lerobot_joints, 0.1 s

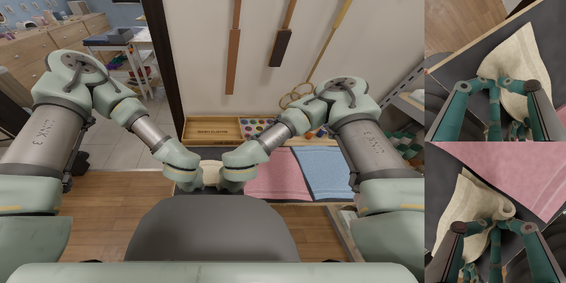R joints 95 17 -116 138 -147 94 97, 347 -66 18, 26 0 -97, -97 0 -26, 10, tips 0 -14 145, 10 7 144, -10 7 144. L joints 103 14 -126 139 -143 81 109, 348 73 19, 26 0 -97, 97 0 26, 2, tips 0 13 143, 7 -4 142, -4 -4 141. Torso joints 267. Base. Head 0 49. Camera 103 0 540, 66 0 -75, 0 -100 0
{"right_j1.pos": 94.8, "right_j2.pos": 17.4, "right_j3.pos": -116.1, "right_j4.pos": 137.9, "right_j5.pos": -146.9, "right_j6.pos": 94.0, "right_j7.pos": 97.2, "right_grip.pos": 7, "right_thumb_x.pos": 0.0, "right_thumb_y.pos": -14.0, "right_thumb_z.pos": 144.9, "right_index_x.pos": 10.0, "right_index_y.pos": 7.3, "right_index_z.pos": 144.2, "right_middle_x.pos": -10.2, "right_middle_y.pos": 7.5, "right_middle_z.pos": 143.8, "left_j1.pos": 103.4, "left_j2.pos": 13.8, "left_j3.pos": -126.0, "left_j4.pos": 138.7, "left_j5.pos": -143.2, "left_j6.pos": 80.8, "left_j7.pos": 108.6, "left_grip.pos": 1, "left_thumb_x.pos": 0.0, "left_thumb_y.pos": 13.0, "left_thumb_z.pos": 143.5, "left_index_x.pos": 6.8, "left_index_y.pos": -4.3, "left_index_z.pos": 142.2, "left_middle_x.pos": -4.3, "left_middle_y.pos": -4.1, "left_middle_z.pos": 141.2, "t1.pos": 267.5, "forward.pos": 0.0, "left.pos": 0.0, "turn_left.pos": 0.0, "pan.pos": 0.0, "tilt.pos": 48.6}

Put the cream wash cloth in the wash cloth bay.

{"right_j1.pos": 94.8, "right_j2.pos": 17.1, "right_j3.pos": -116.8, "right_j4.pos": 137.9, "right_j5.pos": -148.5, "right_j6.pos": 94.4, "right_j7.pos": 97.7, "right_grip.pos": 10, "right_thumb_x.pos": 0.0, "right_thumb_y.pos": 10.1, "right_thumb_z.pos": 129.4, "right_index_x.pos": -17.7, "right_index_y.pos": -10.1, "right_index_z.pos": 120.7, "right_middle_x.pos": 16.8, "right_middle_y.pos": -9.7, "right_middle_z.pos": 121.1, "left_j1.pos": 103.8, "left_j2.pos": 13.2, "left_j3.pos": -126.8, "left_j4.pos": 138.5, "left_j5.pos": -144.0, "left_j6.pos": 80.5, "left_j7.pos": 109.4, "left_grip.pos": 13, "left_thumb_x.pos": 0.0, "left_thumb_y.pos": -9.0, "left_thumb_z.pos": 129.9, "left_index_x.pos": -18.2, "left_index_y.pos": 10.5, "left_index_z.pos": 120.3, "left_middle_x.pos": 18.1, "left_middle_y.pos": 10.2, "left_middle_z.pos": 120.1, "t1.pos": 268.5, "forward.pos": 0.0, "left.pos": 0.0, "turn_left.pos": 0.0, "pan.pos": -0.1, "tilt.pos": 48.6}
